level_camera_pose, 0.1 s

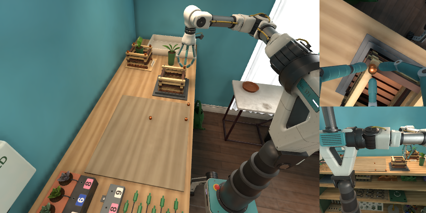R 176 580 946, 0 100 0, -18 0 -98, 24, tips 0 -19 199, 16 9 200, -16 9 200. Base. Camera 721, 2 71 70, 100 -3 0
R544645487500600500482500402024t500500500i500500500m500500500 B500500500

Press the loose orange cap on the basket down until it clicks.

R544647487500600500482500402025m499500500
